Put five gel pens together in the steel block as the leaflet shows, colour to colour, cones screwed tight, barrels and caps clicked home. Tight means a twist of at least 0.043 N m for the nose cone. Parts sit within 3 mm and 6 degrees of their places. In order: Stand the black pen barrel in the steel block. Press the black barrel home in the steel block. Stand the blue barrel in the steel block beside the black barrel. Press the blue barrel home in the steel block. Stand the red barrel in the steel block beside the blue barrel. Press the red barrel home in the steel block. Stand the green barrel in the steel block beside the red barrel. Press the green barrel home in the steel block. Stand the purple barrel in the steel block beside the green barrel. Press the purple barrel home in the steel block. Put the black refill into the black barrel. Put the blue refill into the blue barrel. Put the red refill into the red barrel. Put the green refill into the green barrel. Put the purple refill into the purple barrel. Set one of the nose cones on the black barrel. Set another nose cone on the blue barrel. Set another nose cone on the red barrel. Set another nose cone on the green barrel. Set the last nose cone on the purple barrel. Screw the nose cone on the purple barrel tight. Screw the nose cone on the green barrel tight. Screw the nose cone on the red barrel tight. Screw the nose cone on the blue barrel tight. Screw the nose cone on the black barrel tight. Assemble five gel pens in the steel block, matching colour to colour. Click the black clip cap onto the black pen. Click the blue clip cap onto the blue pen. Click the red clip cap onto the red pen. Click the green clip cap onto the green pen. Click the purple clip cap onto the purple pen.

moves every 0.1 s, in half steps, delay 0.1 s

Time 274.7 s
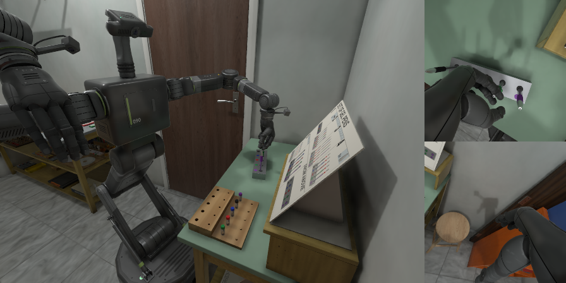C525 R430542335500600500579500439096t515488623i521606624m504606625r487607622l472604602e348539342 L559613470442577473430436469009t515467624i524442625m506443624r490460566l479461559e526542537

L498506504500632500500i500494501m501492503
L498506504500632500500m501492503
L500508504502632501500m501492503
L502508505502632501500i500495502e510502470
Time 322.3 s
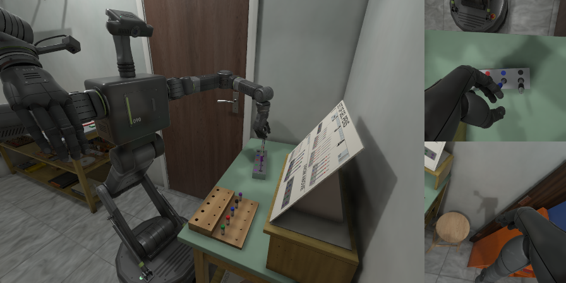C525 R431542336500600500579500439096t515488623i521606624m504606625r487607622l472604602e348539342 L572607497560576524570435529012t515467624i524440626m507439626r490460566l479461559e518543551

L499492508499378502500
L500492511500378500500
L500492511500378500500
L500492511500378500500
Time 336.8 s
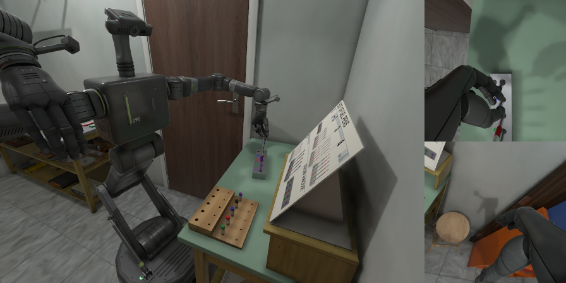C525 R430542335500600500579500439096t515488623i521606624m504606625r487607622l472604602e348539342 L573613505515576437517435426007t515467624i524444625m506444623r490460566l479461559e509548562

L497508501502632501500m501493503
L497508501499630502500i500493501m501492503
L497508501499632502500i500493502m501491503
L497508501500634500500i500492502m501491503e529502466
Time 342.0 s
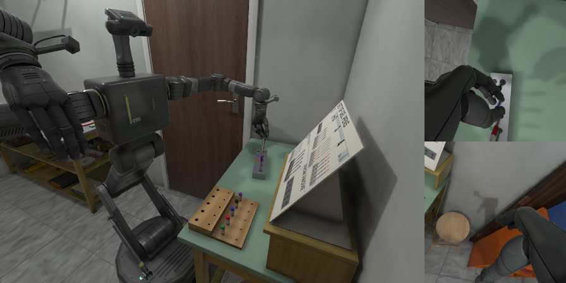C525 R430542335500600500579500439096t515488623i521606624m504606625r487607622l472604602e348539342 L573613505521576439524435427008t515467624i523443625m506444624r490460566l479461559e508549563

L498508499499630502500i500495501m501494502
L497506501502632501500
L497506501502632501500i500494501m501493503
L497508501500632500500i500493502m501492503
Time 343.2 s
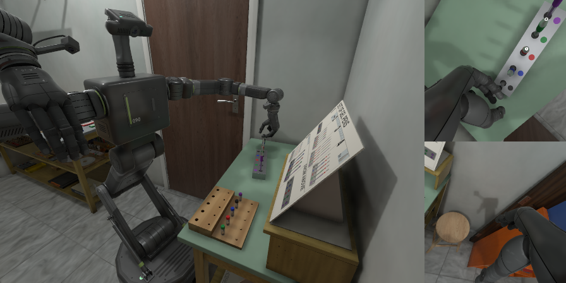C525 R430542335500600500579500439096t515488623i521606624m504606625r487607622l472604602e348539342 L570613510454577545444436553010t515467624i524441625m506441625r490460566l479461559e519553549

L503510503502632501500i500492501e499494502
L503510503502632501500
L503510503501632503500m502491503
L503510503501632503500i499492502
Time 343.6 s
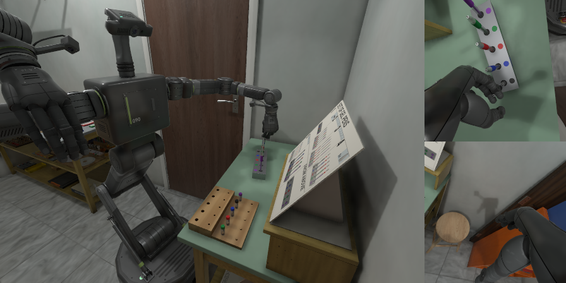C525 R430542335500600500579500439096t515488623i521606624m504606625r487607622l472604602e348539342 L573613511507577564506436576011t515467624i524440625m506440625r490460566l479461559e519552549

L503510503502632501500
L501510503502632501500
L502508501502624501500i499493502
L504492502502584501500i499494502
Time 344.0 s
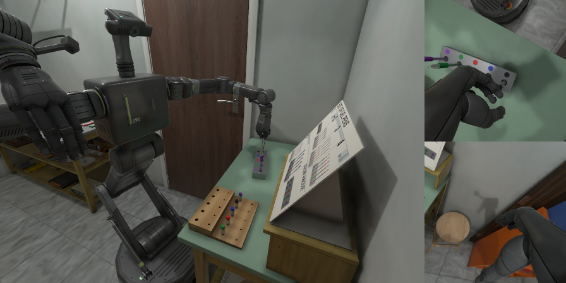C525 R430542335500600500579500439096t515488623i521606624m504606625r487607622l472604602e348539342 L575613509557576530567435537013t515467624i524439625m506439626r490460566l479461559e515551556

L504470502m501492503
L504446502i499497501
L500434500i500502500m500499500
L498454499i501505499m499505498
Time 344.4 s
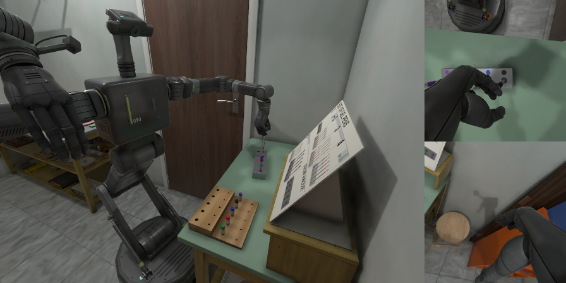C525 R431542336500600500579500439096t515488623i521606624m504606625r487607622l472604602e348539342 L576606509561576521572435525019t515467624i523433627m507432628r490460566l479461559e514550557

Li501506498m499507497
Lm499506498
hold
Li500501500
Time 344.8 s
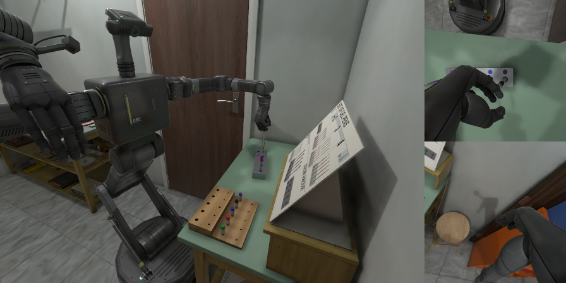C525 R431542335500600500579500439096t515488623i521606624m504606625r487607622l472604602e348539342 L576602509561576521572435525013t515467624i524439625m506439625r490460566l479461559e514549557

Lt504498500i500496501
Lt527487497i502478502m500488504r500501505l500500502
Lt545470484i504443492m501456504r498491535l500501514
Lt544454469i502433480m499425489r493448553l492479540
Lt520448458i500446473m498428476r492404530l482436537
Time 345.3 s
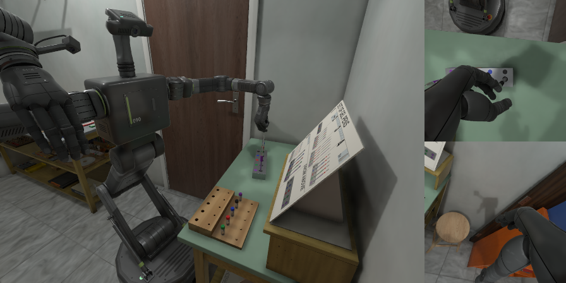C525 R431542335500600500579500439096t515488623i521606624m504606625r487607622l472604602e348539342 L576602509561576521572435525028t553448617i527399625m507410631r490459590l479463569e514549557

Lt495457465i499471478r495412500l478420509
Lt492477480r499451482l487440486
Lt495494495i500503502m499498498l497477485
Lt500505506i498545521m500526516r501507505l501496497
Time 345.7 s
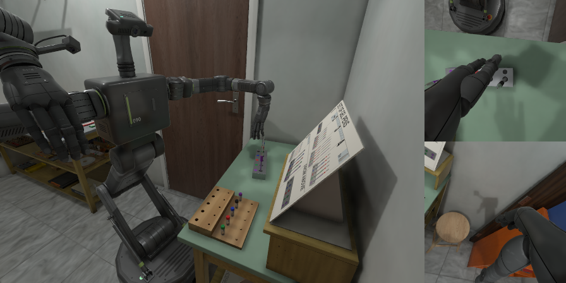C525 R431542335500600500579500439096t515488623i521606624m504606625r487607622l472604602e348539342 L576602509561576521572435525030t561399576i527358599m505351607r483362605l458382590e514549557

Lt497517516i495588503m500580514r503554517l503518511
Lt487526521i495588460m501603474r507594490l512562511
Lt474528518i497551445m501574440r506585449l518579478
Lt480519511r506544443l514557454
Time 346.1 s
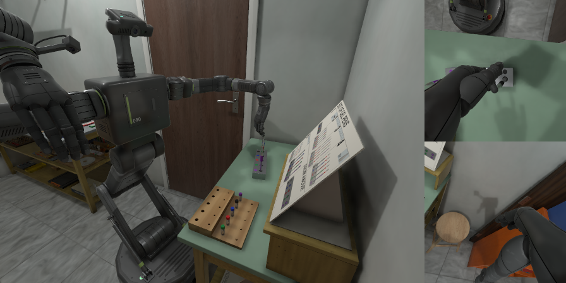C525 R431542335500600500579500439096t515488623i521606624m504606625r487607622l472604602e348539342 L576602509561576521572435525000t552419595i521456587m505450604r486442611l467425604e514549557

Lt489509504m500502476r501508467l509520461
Lt498504501i500499497m500500494l503500482
Lt499502500r500499494l501499494
L497498503496478505500t499502500r500498495
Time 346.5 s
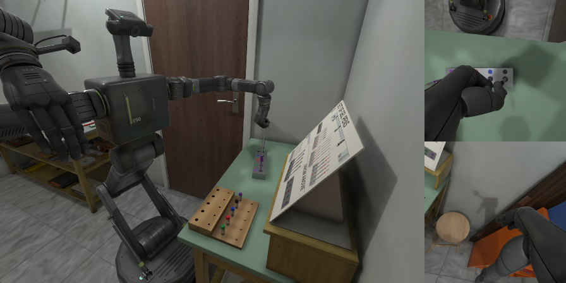C525 R431542335500600500579500439096t515488623i521606624m504606625r487607622l472604602e348539342 L576602509561576521572435525000t536433602i521458564m505460565r490464563l478463557e514549557

L494498509491440511500r500499497
L491498511485410515500e503494497
L489500511479398515500t499500500
L487500510477394510500
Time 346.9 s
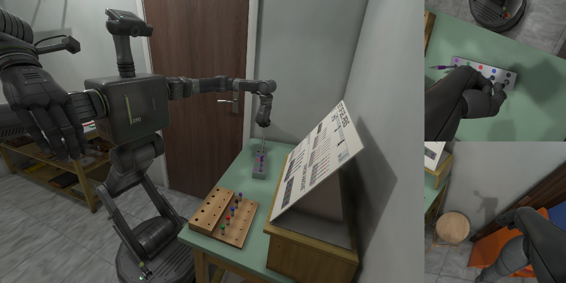C525 R431542335500600500579500439096t515488623i521606624m504606625r487607622l472604602e348539342 L574602511546581535562442552000t535435602i521458564m505460564r490463559l478462555e514549556

L486504507475394507500
L486506503473394502500
L487508501474394496500
L490510498475394492500
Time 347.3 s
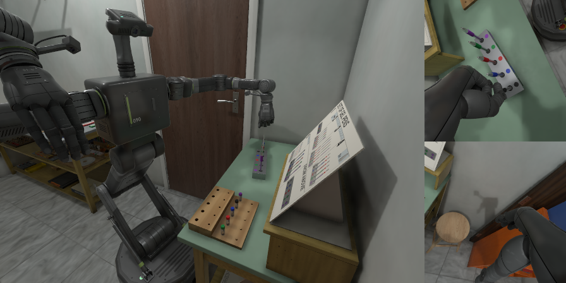C525 R431542335500600500579500439096t515488623i521606624m504606625r487607622l472604602e348539342 L570603513512590542511457590000t535435602i521458564m505460564r490463559l478462555e510548561

L491512496477394488500
L492512493480396485500
L495512491483400482500
L498514488487404479500
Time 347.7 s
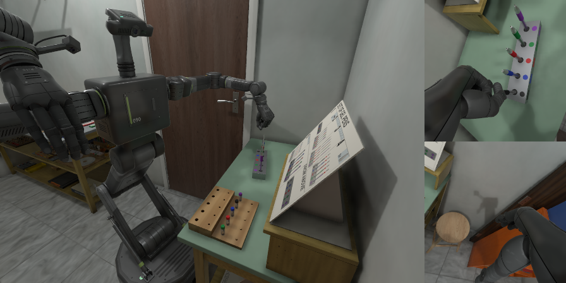C525 R431542336500600500579500439096t515488623i521606624m504606625r487607622l472604602e348539342 L568606512492596527437474573000t535435602i521458564m505460564r490463559l478462555e500545570

L500514489490406477500
L501516487495406476500
L505516489499402476500
L507518488502396475500
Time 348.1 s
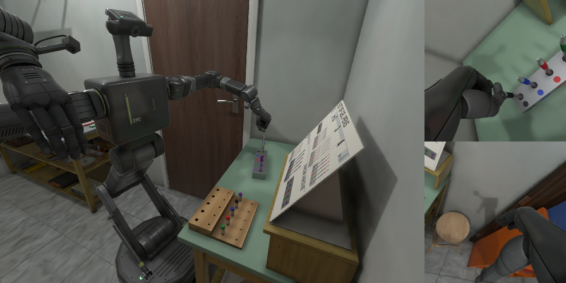C525 R430542336500600500579500439096t515488623i521606624m504606625r487607622l472604602e348539342 L567609510493598517405488528000t535435602i521458564m505460564r490463559l478462555e500545570

L510518491508394475500
L512518492512392477500e577540417
L511516494516392481500e580538399
L511514494520396482500
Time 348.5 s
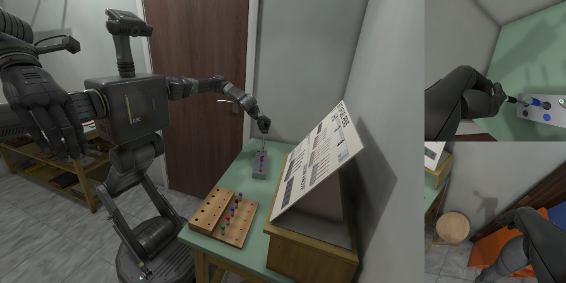C525 R431542336500600500579500439096t515488623i521606624m504606625r487607622l472604602e348539342 L569613508497599517409504459000t535435602i521458564m505460564r490463559l478462555e512552559

L506512496520416489500
L503508497517436496500e543508422
L501506498513450499500e536476433
L503502499512454498500e534458434
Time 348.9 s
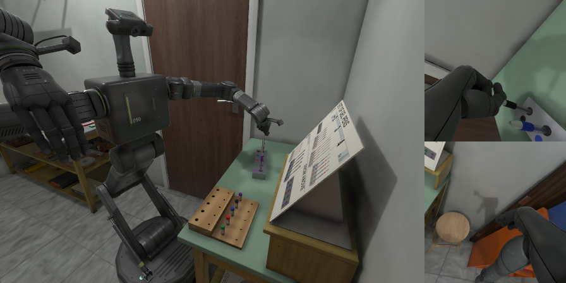C525 R431542335500600500579500439096t515488623i521606624m504606625r487607622l472604602e348539342 L571616508492596526451519415000t535435602i521458564m505460564r490463559l478462555e525555538

L502500501510462497500e525464445
L502498501505478498500
hold
hold
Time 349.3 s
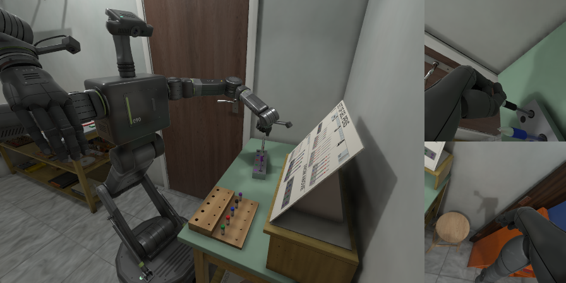C525 R431542335500600500579500439096t515488623i521606624m504606625r487607622l472604602e348539342 L571616508488595529471525408000t535435602i521458564m505460564r490463559l478462555e528551531

hold
hold
hold
L498514499e504498491
L496528498e506496485
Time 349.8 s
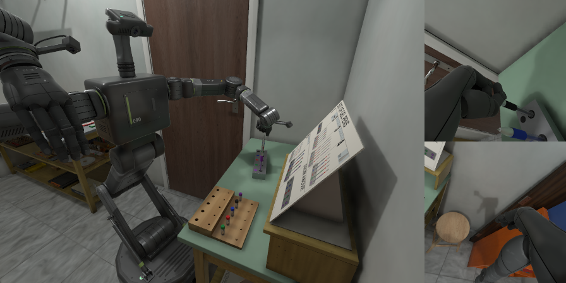C525 R431542335500600500579500439096t515488623i521606624m504606625r487607622l472604602e348539342 L571616508488595529471525408000t535435602i521458564m505460564r490463559l478462555e528551531

L496534498
L500530500500502500500
L499528502500510500500
L499528502500522500500
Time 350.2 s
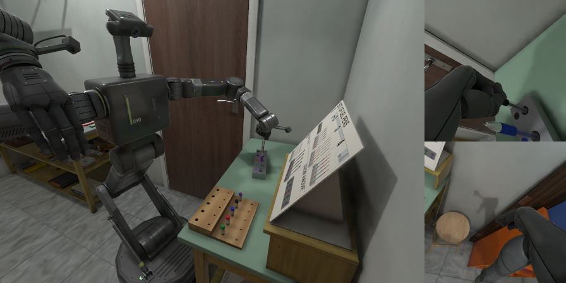C525 R431542335500600500579500439096t515488623i521606624m504606625r487607622l472604602e348539342 L571623508489595530469525408000t535435602i521457563m505460564r490463559l478462555e529551529

L497530503499534502500i500501500
L494534504499542502500
L493536508499554502500
L491538511500566504500m499500500
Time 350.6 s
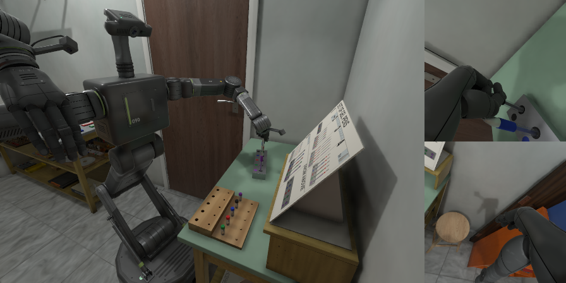C525 R430542335500600500579500439096t515488623i521606624m504606625r487607622l472604602e348539342 L571624507497595532450526417000t535435602i521457563m506460564r490463559l478462555e528551533

L492538514500574506500i500502501
L491538516501576507500
L488538519502576505500
L485538520503576503500t498503501i500502500
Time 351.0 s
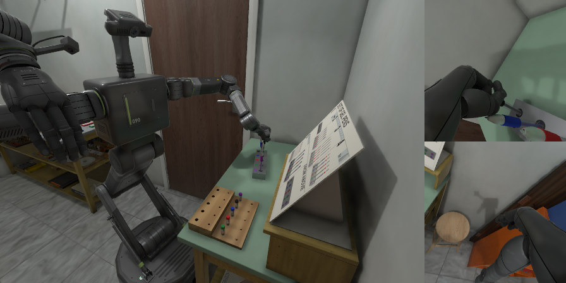C525 R430542335500600500579500439096t515488623i521606624m504606625r487607622l472604602e348539342 L572625508513595529415526454000t536431600i520457563m505460562r490463559l478462555e520550549

L484536519503578503500t498503501m500499503
L492536519503578503500t499501500i500503500
L498536516502578505500
L501532513502574505500m499500503
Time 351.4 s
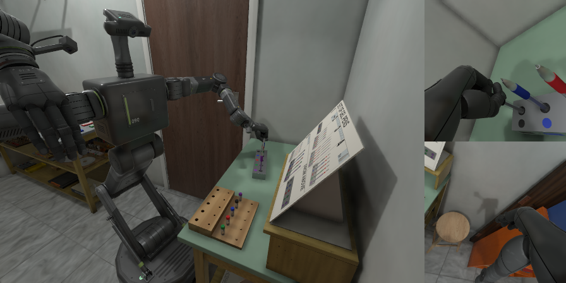C525 R429542335500600500579500439096t515488623i521606624m504606625r487607622l472604602e348539342 L571624510527594520404527502000t534435601i520457565m506460562r490463559l478462555e506550565

L501514509502558505500i501503498m499500504
L502492505502542505500
L504462502m499499504
L503438499500510500500i501503496
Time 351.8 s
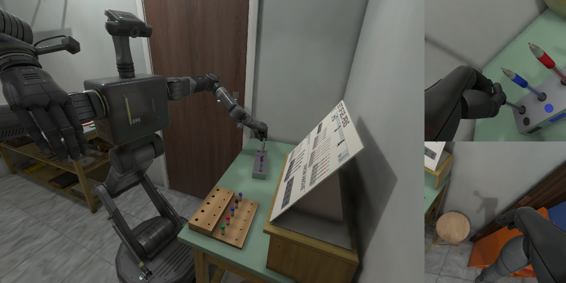C525 R431542335500600500579500439096t515488623i521606624m504606625r487607622l472604602e348539342 L572624510529595512408525530000t534435602i521459565m506461565r490463559l478462555e498549571

L499448497t500499500i500501498
L498474499i500499500m500500498
hold
Li500498500
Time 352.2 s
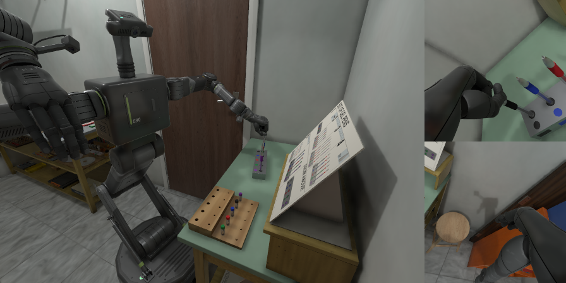C525 R430542336500600500579500439096t515488623i521606624m504606625r487607622l472604602e348539342 L572615510530595511409525532000t535436602i521459563m505459565r490463559l478462555e494548574

hold
hold
L498494488499462502500
L494486478499424502500
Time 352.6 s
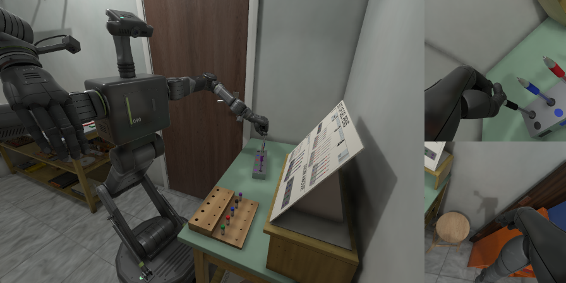C525 R431542336500600500579500439096t515488623i521606624m504606625r487607622l472604602e348539342 L572615510530595512408525530000t535435602i521458563m505460564r490463559l478462555e494548574

L490484461500400500500e619496399
L488488454502394501500e628488366
L489494448503390499500e621488346
L486504449504390500500
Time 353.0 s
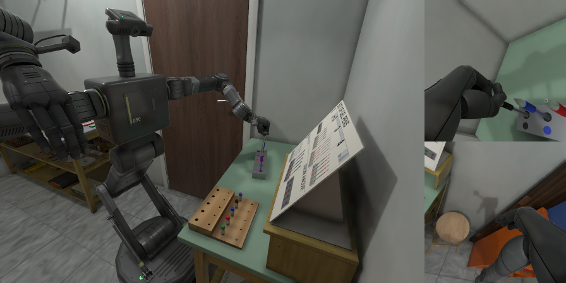C525 R431541335500600500579500439096t515488623i521606624m504606625r487607622l472604602e348539342 L570613504516595526409524466000t535435602i521458563m505460564r490463559l478462555e513548558

L488512454504388502500e575510349
L491516464501392503500e551500365
L496510479502424501500e530492406
L497502490502464501500e512494455
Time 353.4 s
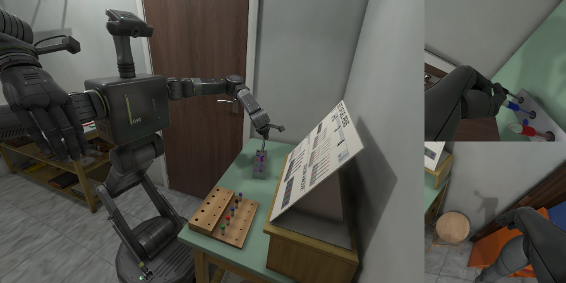C525 R431542335500600500579500439096t515488623i521606624m504606625r487607622l472604602e348539342 L567616496493595530455524414000t535435602i521458563m505460564r490463559l478462555e529548529

Le503498488
hold
L499500502500500500500
hold
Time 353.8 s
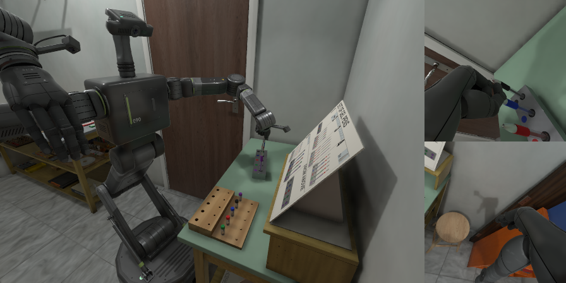C525 R431542335500600500579500439096t515488623i521606624m504606625r487607622l472604602e348539342 L567616495490595530462525411000t535435602i521458563m505460564r490463559l478462555e531547523

hold
hold
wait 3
L501498503
hold
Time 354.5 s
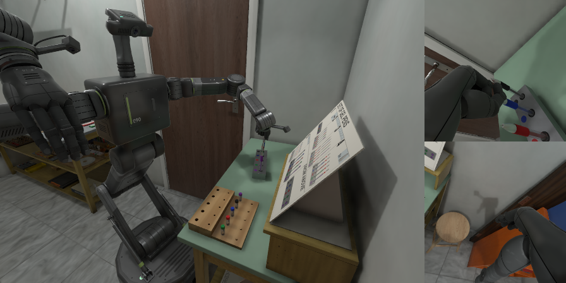C525 R431542335500600500579500439096t515488623i521606624m504606625r487607622l472604602e348539342 L567616495490595530462525411000t535435602i521458563m505460564r490463559l478462555e531547523

hold
L499498502
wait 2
L500514500e502496490
L503530499e504494480
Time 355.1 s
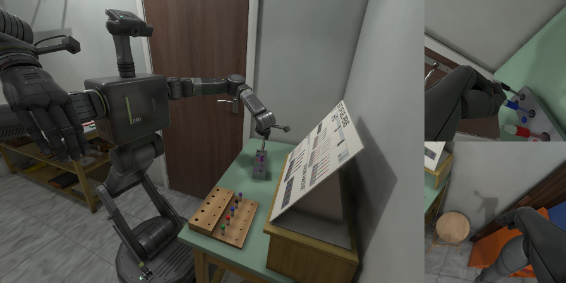C525 R431542335500600500579500439096t515488623i521606624m504606625r487607622l472604602e348539342 L567616495490595530462525411000t535435602i521458563m505460564r490463559l478462555e531547523

L503534499
L500532500500502500500
L497530501500512500500
L497528503498522499500
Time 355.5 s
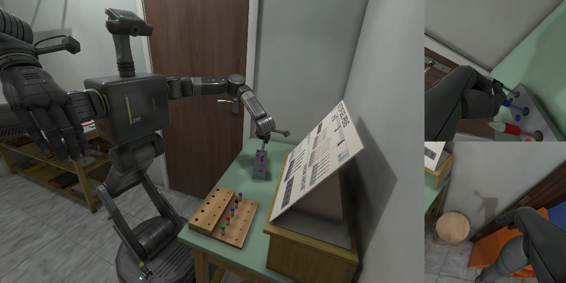C525 R431542335500600500579500439096t515488623i521606624m504606625r487607622l472604602e347539342 L567622495490595531461525411000t535435602i521458563m505460564r490463559l478462555e531547520

L493530506500532500500
L493534508499542502500
L492536510498554504500
L491538511500566504500
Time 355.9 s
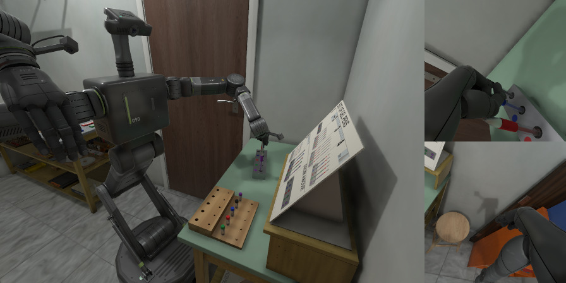C525 R430542335500600500579500439096t515488623i521606624m504606625r487607622l472604602e347538342 L567624495499595532445526421000t535435602i521457562m505459563r490463559l478462555e530547524

L491538516502574505500
L489538515502576505500e468518584
L491536516502576505500i499503502e459526589
L495536517502574505500m500500502e451520594
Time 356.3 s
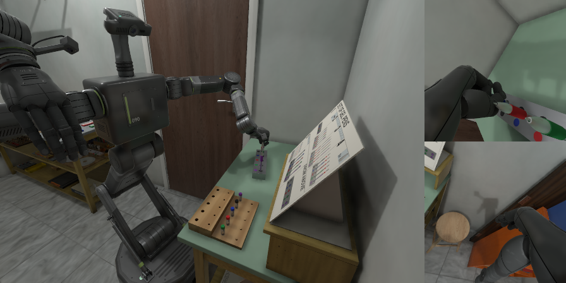C525 R430542335500600500579500439096t515488623i521606624m504606625r487607622l472604602e348538342 L567624496514595529416526453000t535434602i521456562m505460563r490463559l478462555e526547537

L497536518502576505500i500504502e443512591
L498536516502576505500i500503501e439506585
L500536517502576505500i500503501m500500504e434504581
L500532515502572505500i500503500
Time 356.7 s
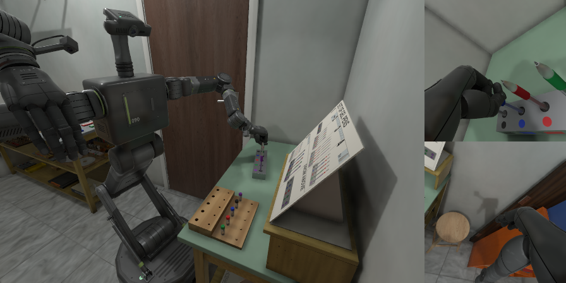C525 R430542335500600500579500439096t515488623i521606624m504606625r487607622l472604602e348539342 L568624497528594518404527506000t534435602i520458564m506460561r490463559l478462555e511549559

L502514512502558505500
L502492505502540505500m499500504
L506462502501520503500i501503498m499499504
L504438500
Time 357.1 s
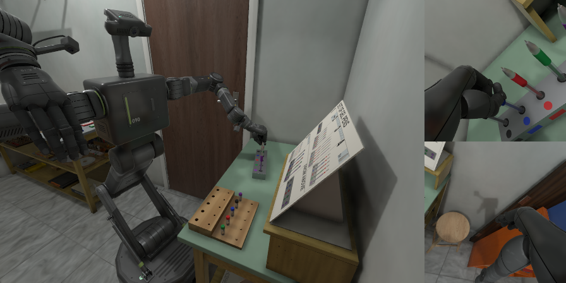C525 R430542335500600500579500439096t515488623i521606624m504606625r487607622l472604602e348539342 L568624498530595510411525537000t534435602i520458566m506461564r490463559l478462555e503549567

L498446499i500501499m500499501
Li500499500m500500498
L498496499500502500500m500500497
L503500499
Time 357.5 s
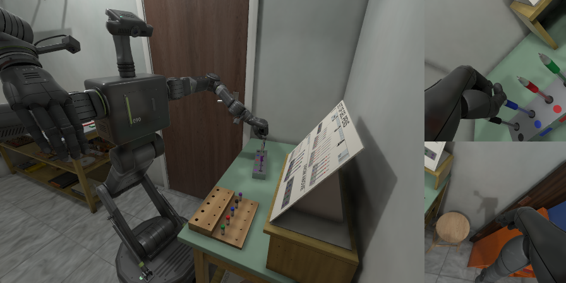C525 R430542336500600500579500439096t515488623i521606624m504606625r487607622l472604602e348539342 L568615498531595508412525540000t535436602i521460564m505460566r490463559l478462555e499549571

Li500499499
hold
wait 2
L502500496
hold
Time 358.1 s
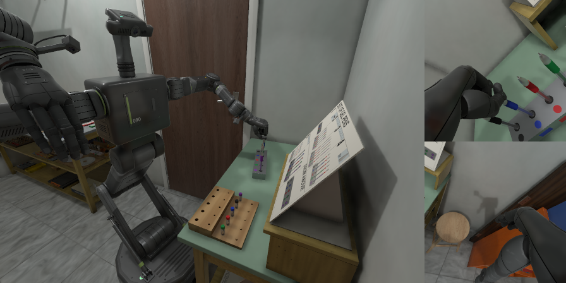C525 R430542335500600500579500439096t515488623i521606624m504606625r487607622l472604602e348539342 L568615498531595508412525541000t535435602i521458564m505460564r490463559l478462555e499549571

hold
hold
L497492490500462500500
L493486480500426500500
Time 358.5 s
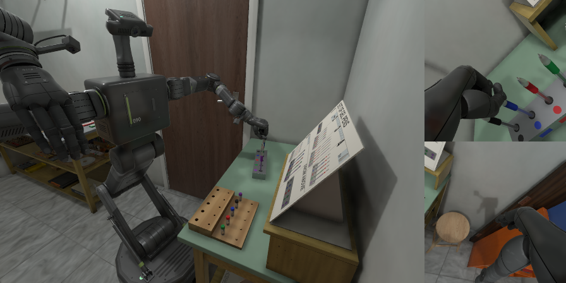C525 R431542336500600500579500439096t515488623i521606624m504606625r487607622l472604602e348539342 L569615498530595509412525539000t535435602i521458564m505460564r490463559l478462555e501549569

L490484461500404500500
L488488454502396501500
L487496447502394501500
L484504448502392501500e584506331
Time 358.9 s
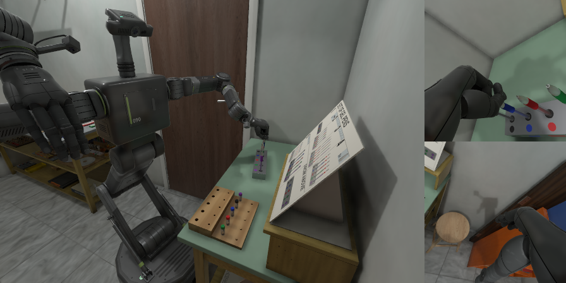C525 R431542335500600500579500439096t515488623i521606624m504606625r487607622l472604602e348539342 L566613491519595524406524478000t535435602i521458564m505460564r490463559l478462555e523547544

L486512455504394502500e560502343
L490516466504396502500e541490352
L494512478502426501500e521486401
L497502490500464500500e507490455
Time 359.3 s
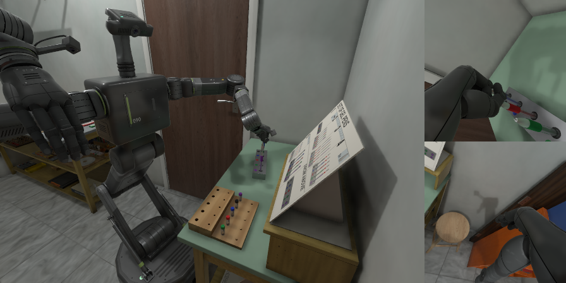C525 R431542335500600500579500439096t515488623i521606624m504606625r487607622l472604602e348539342 L564616484500595532437524426000t535435602i521458564m505460564r490463559l478462555e531547522

hold
L498498504500500500500
hold
hold
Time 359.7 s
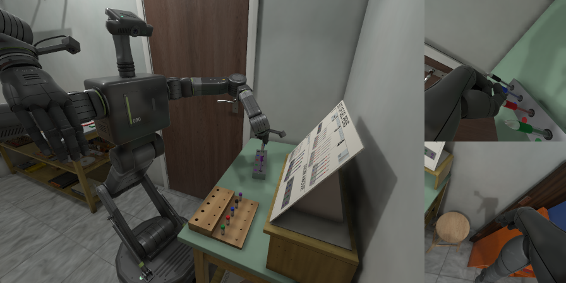C525 R431542335500600500579500439096t515488623i521606624m504606625r487607622l472604602e348539342 L563616483495595531449525417000t535435602i521458564m505460564r490463559l478462555e532546516

hold
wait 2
L500500504
hold
hold
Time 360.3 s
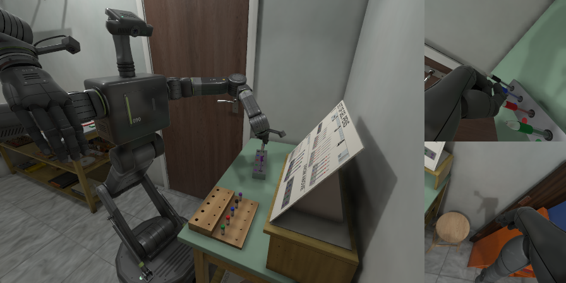C525 R431542335500600500579500439096t515488623i521606624m504606625r487607622l472604602e348539342 L563616483496595531449525418000t535435602i521458564m505460564r490463559l478462555e532546516

hold
L498514499e501500492
L496528498e502498484
L496534498e502502484
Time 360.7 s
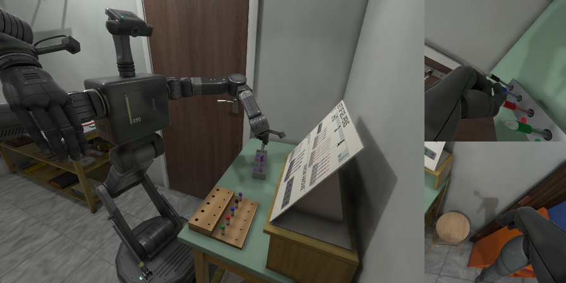C525 R431542335500600500579500439096t515488623i521606624m504606625r487607622l472604602e348539342 L563619483495595531449525418000t535435602i521458564m505460564r490463559l478462555e532546515

L500530500500502500500e502506486
L501528503500510500500
L502528505500522500500
L497534507500534500500
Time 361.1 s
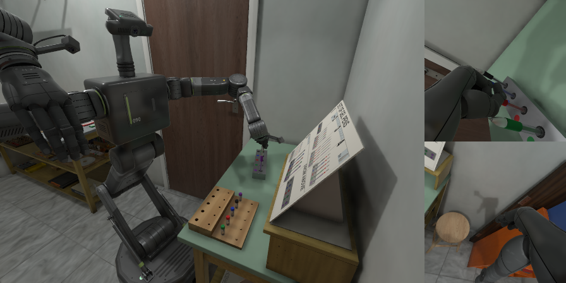C525 R430542335500600500579500439096t515488623i521606624m504606625r487607622l472604602e348539342 L563624483498595532444525421000t535435602i521458563m505460564r490463559l478462555e532547514

L493536506499542502500
L492536510500556504500
L493536512500566504500
L494538515502574505500e483512573
